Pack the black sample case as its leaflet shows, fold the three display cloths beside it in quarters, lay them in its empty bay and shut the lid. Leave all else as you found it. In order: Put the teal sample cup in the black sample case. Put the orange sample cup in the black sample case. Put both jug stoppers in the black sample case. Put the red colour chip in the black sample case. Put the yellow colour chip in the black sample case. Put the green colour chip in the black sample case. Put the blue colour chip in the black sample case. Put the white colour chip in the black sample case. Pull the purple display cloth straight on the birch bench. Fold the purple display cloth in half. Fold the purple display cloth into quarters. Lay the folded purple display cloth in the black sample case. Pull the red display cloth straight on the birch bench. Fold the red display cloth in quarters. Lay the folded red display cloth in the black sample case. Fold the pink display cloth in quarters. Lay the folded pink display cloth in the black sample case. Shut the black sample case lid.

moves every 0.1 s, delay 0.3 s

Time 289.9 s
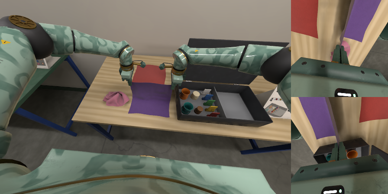C555 R543619349500600499511501599002e589540299 L478619357500600499489499401002e429532314 E505555

hold
hold
hold
hold
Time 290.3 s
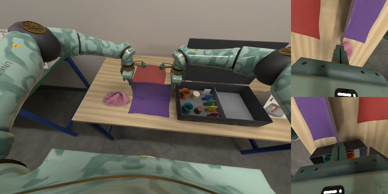C555 R543621351500600500512500599002e587541300 L478621359500600500489500401002e431533315 E505555

R500499498 L499499498
R500500496501500499500 L499500496501500500500
R500500493502500499500 L499500494502500499500
R499501491503500500500 L498501491502500499500
R499502489503500500500 L498501488503500499500
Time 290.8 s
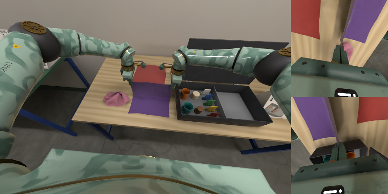C555 R543621351500600500511500599002e588541300 L478621358500600501488500401002e430533314 E505555

R500503486503501500500 L499502486504500500500
R499504484504501500500 L499504484504500500500
R499505483505500499500 L498506483504500499500
R499506483505500499500 L498507483504500499500
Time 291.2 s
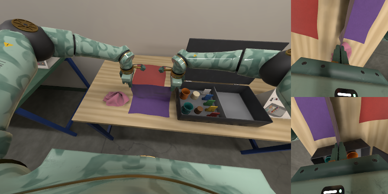C555 R543622346501600505512495599002e592541298 L478622354501600505488505401002e426531314 E505555

R499507484504500500500 L498507483504500499500
R499509484504500500500 L498508484504499500500e490506498
R499510485504500499500 L498510485504499500500
R498511485504500499500 L498511485504500499500
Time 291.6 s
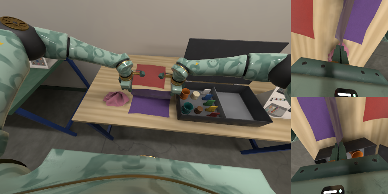C555 R542625339502599512512488599002e596541296 L477625347502599511488512401002e422530313 E505555

R498511485504500500500 L498511485504500499500
R499511485504500500500 L498511485504500500500
R499511486504500500500 L499511486504500500500e495510499
R499511487503500500500 L498511487504500500500e492515498
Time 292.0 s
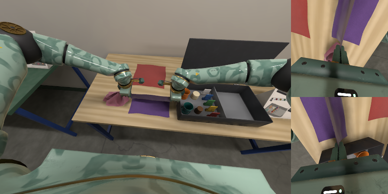C555 R541630333503598518512482598002e598544295 L476630341503598517489518402002e419533312 E505555

R499512487503500499500 L498512487503500499500e493514498
R499512488503500499500e498505500 L498512488503500499500e497511499
R499512488503500500500 L498512489503500500500e498510499
R499512489503500500500 L499512489503500500500e499511499
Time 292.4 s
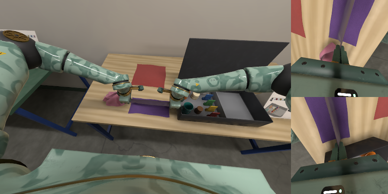C555 R541635328503597523512477597002e599547294 L476635335503597523489523403002e416538311 E505555

R499512489503500500500 L499512489503500500500e501509500
R499512490 L498512490
R500512491502500500500 L498512491502500500500
R499510493 L499511492502500500500
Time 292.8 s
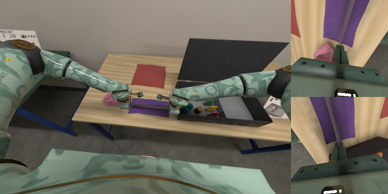C555 R540640323503596527512473595002e598550294 L475640331503596527489527404002e416542311 E505555

R499510493502500499500 L499510493502500500500
R500509494 L499509494
R500508495501500500500 L499508495501500500500
R500507496 L500506497
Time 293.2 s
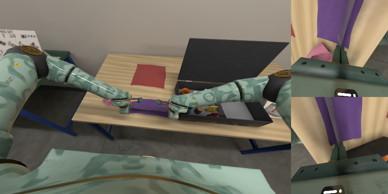C555 R540645320504595529511470595002e597554294 L475645327503595530489530405002e416546311 E505555

R500505498501500500500 L500505498
R500503498 L499504498
hold
hold
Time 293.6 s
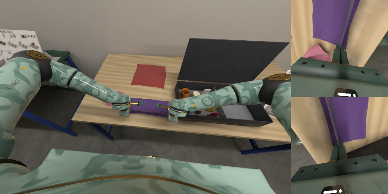C555 R540648318504595531511469594002e597556293 L475648326503595530489531405002e417549311 E505555

hold
R500500500500500500528 L500500500501500500528
hold
R500500499 L500500499
hold
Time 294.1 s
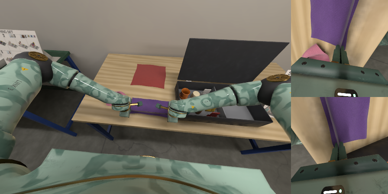C555 R540649318504595531511469594007e597557293 L474649326503595531489531406002e417550311 E505555

hold
hold
hold
R500499499500499500500 L500499499
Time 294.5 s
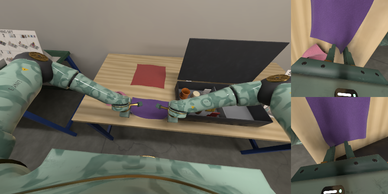C555 R540649318504595531511469594030e597557293 L474649326503595531489531406030e417550311 E505555

L500499498
R500498497 L500498497
R500497495499500501500 L499497495499500500500
R500495493497500501500 L498495494497500500500
R499491492496500500500 L498491493496500500500
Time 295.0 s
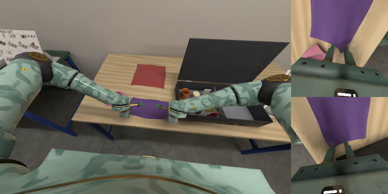C555 R540649318504595531511469594030e597556293 L475649325504595531489531406030e417550311 E505555

R498487492495500500500 L498485492495500501500
R497483494493500501500 L497480493493500501500
R496479496491501501500 L497475495491500501500
R494478499490502501500 L495472498490500501500
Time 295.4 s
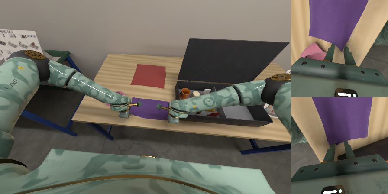C555 R539646315503596527511473596030e598554293 L474646322503596527489527404030e415546311 E505555

R491479501491505502500 L493471500490500501500
R492485501493505501500 L494478500493500501500
R497493501 L497489500
R500498500 L500497500499500500500
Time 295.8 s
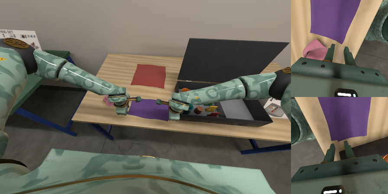C555 R537637313502599514513486598030e599548294 L472635321502599514488514402030e411537310 E505555

hold
L500500500
R498498501499504501525 L496496500499500500500
R493495504498511501500 L491488502498500500500
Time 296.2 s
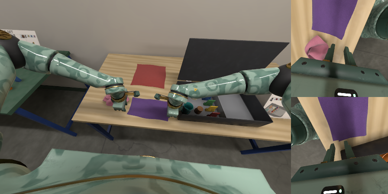C555 R536634314502600509517491598030e598547295 L471630321501600510488510401030e410535309 E505555

R490494506498516501500 L487482503497500501500
R488494507498518501500 L484481504497500501500
R488495507498518501500 L484482504
R489496507498518501500 L484483503498500500500e484493490
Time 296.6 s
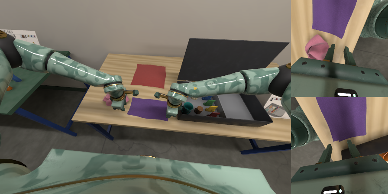C555 R534633315501600507527493596055e596548295 L468627322501600508488508401030e407531308 E505555

R488496507499518501500 L484483503497500500500e483496489
R488496507499519501500 L484482504e484495489
R488495507499518501500 L484483504498500501500
R489496507498518501500 L484484503
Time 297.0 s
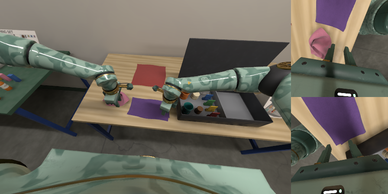C555 R529631318501600503552496585055e592550297 L461619323501600504488504401030e400527303 E505555

R489496508499518501500 L484484505498499500500
R488499507499518501500 L484486505
R488500507500518501500 L483488506
R488501507500518500500 L483490507e489502491
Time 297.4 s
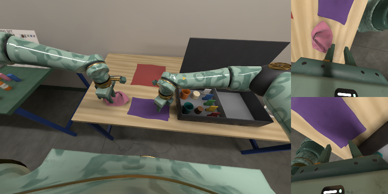C555 R524629321500600501574499568055e588551298 L454612325500600501488501401030e394524298 E505555

R489502507500519500500 L482491508e488503490
R488503507501519500500 L482492508500500501500e490500491
R489503507501518500500 L483492507
R489503507500518500500 L483491508
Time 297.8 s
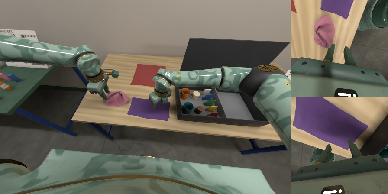C555 R519630325500600500589500545055e583555299 L447607328501600500489500401030e388524294 E505555

R488502507500518501500 L483491508
R488502507501518500500 L482492507
R489502507501517500500 L483492507500500500500
R491502506500515500500 L485493506e493503493
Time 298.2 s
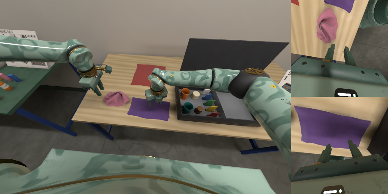C555 R514631328500600500598500518055e577558300 L439604332500600500488500401030e385523290 E505555

R493502504500512500500 L489494505e494507495
R495501503500508500500 L493496503
R497500501501504500500 L496498502
R500499501501502500500
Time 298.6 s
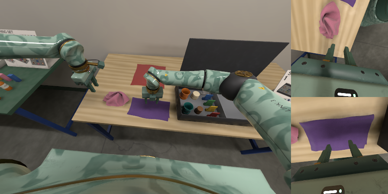C555 R510632331500600500600500494055e572560300 L432601335500600500488500401030e382524287 E505555

R501500500
hold
hold
R500501496500500500540
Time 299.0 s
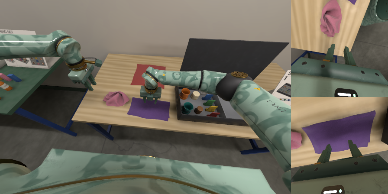C555 R509632332500600500599500488055e571560300 L431600336500600500488500401030e381524287 E505555

R502504492500500500540
R504508485500499500540
R504512479500499501515
R505516474
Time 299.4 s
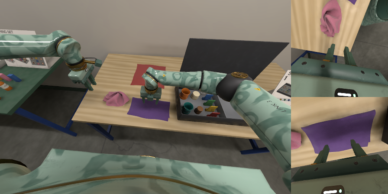C555 R509633330500600500599500488095e572561300 L431600336500600500488500401030e381524287 E505555

R507518471
R506517473
R505516477
R504516482
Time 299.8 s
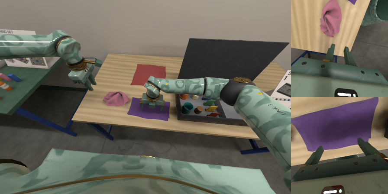C555 R511640320499600500599501488110e578566297 L431600336500600500488500401030e381524287 E505555

R503515488
R502513492
R502510494
R501507495
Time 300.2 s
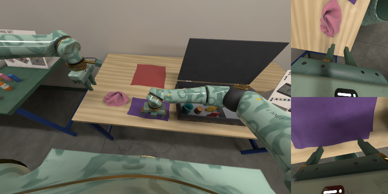C555 R513647312499600500599501488110e580570295 L431600336500600500488500401030e381524287 E505555

R501504497
R500502499
hold
hold
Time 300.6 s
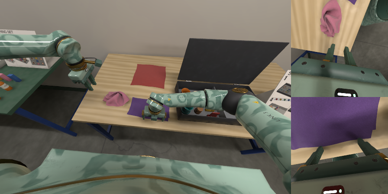C555 R514650310499600500599501488110e580572294 L431600336500600500488500401030e381524287 E505555

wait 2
R500500500
hold
R500501500
hold
R500501499
hold
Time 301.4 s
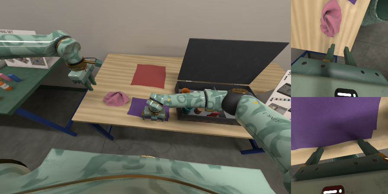C555 R514651310499600500599501488110e580573294 L431600336500600500488500401030e381524287 E505555

R500501500
hold
hold
hold
hold
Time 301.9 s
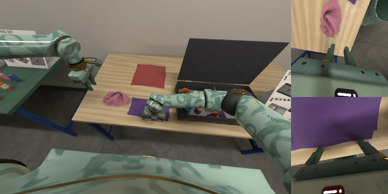C555 R514652310500600500599500488110e580573294 L431600336500600500488500401030e381524287 E505555

R500501499
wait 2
R500500501
R501501503
R501501504
R501500504
R501500505
R500501505
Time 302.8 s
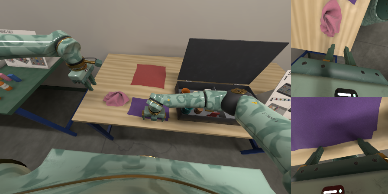C555 R514652311500600500599500488110e580573294 L431600336500600500488500401030e381524287 E505555

R500501504
R501500504
R501500505
R501501505
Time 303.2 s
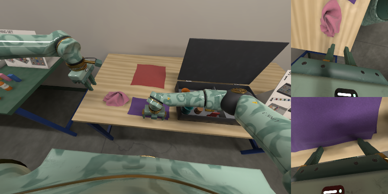C555 R514652313500600500599500488110e579573294 L431600336500600500488500401030e381524287 E505555

hold
R500501501
hold
hold
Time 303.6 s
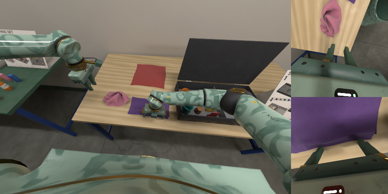C555 R514652315500600500599500488110e579572294 L431600336500600500488500401030e381524287 E505555

hold
R501499500
R501497500
R500494501
R499491502499500499500
R498490506
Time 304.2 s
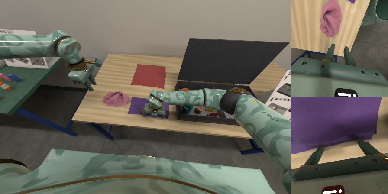C555 R514651315500600500599500488110e579572294 L431600336500600500488500401030e381524287 E505555

R495489511
R493489518
R490490523
R490492524
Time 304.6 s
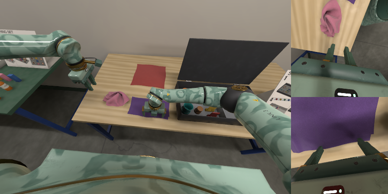C555 R514648317500600499599500488110e578569296 L431600336500600500488500401030e381524287 E505555

R491493521
R493495515
R496497509
R498498504
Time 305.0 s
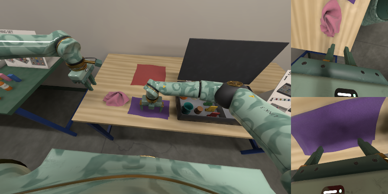C555 R510644327500600499599499488110e571567298 L431600336500600500488500401030e382524287 E505555

hold
hold
hold
R501500500501500500460
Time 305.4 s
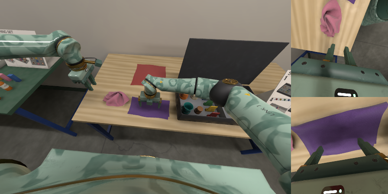C555 R508643330500600499599500489110e569566299 L431600336500600500488500401030e381524287 E505555

R500501501501500500460
R500503502500501500462
R500505502
R500506503500501500500
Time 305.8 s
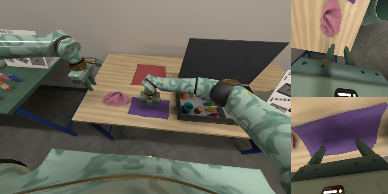C555 R508643331500600500599500488070e569566299 L431600336500600500488500401030e381524287 E505555

R500507503501501500500
R500508503
R499509502501501500500
R500509501
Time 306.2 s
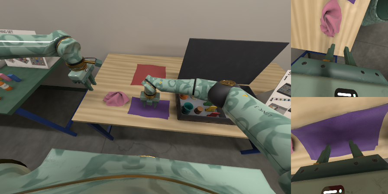C555 R508646332500600500599500487058e567568298 L431600336500600500488500401030e381524287 E505555

R500508500
R500506500
R500503500
R500501499
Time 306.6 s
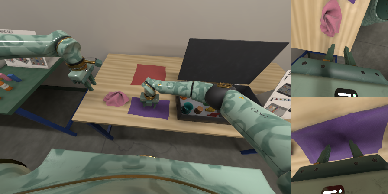C555 R508650333500600501599500486058e566570297 L431600336500600500488500401030e381524287 E505555

hold
hold
hold
R500500500
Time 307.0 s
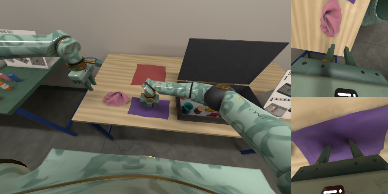C555 R508651333500600501599500486058e565571297 L431600336500600500488500401030e381524287 E505555

R500502500
R500503499
R500503499
R500503499
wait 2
